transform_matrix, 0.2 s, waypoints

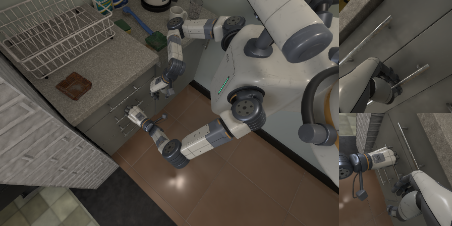R 325 -28 171, -27 1 -96, 96 -2 -27, 30, tips 15 24 125, 21 69 126, 4 70 125, -12 70 122, -27 72 109. L 493 -6 33, 55 -43 -71, -56 44 -70, 3, tips 15 -37 124, 21 -55 126, 4 -56 125, -13 -57 122, -28 -52 109. Camera 312 409 878, -4 -45 -89, -100 -6 8
right matrix: 0.024 0.964 -0.265 0.325 1.000 -0.024 0.006 -0.028 -0.001 -0.266 -0.964 0.171; gripper: 0.030; thumb: 0.015 0.024 0.125; index: 0.021 0.069 0.126; middle: 0.004 0.070 0.125; ring: -0.012 0.070 0.122; little: -0.027 0.072 0.109
left matrix: -0.616 -0.560 0.554 0.493 -0.787 0.439 -0.433 -0.006 -0.001 -0.703 -0.712 0.033; gripper: 0.003; thumb: 0.015 -0.037 0.124; index: 0.021 -0.055 0.126; middle: 0.004 -0.056 0.125; ring: -0.013 -0.057 0.122; little: -0.028 -0.052 0.109

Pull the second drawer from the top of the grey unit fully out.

right matrix: 0.024 0.964 -0.265 0.324 1.000 -0.024 0.005 -0.028 -0.001 -0.265 -0.964 0.172; little: -0.027 0.073 0.109
left matrix: -0.606 -0.573 0.551 0.445 -0.795 0.431 -0.426 0.030 0.007 -0.697 -0.717 0.034; gripper: 0.000; thumb: 0.020 -0.073 0.105; index: 0.019 -0.034 0.115; middle: 0.005 -0.045 0.119; ring: -0.012 -0.052 0.120; little: -0.027 -0.050 0.108
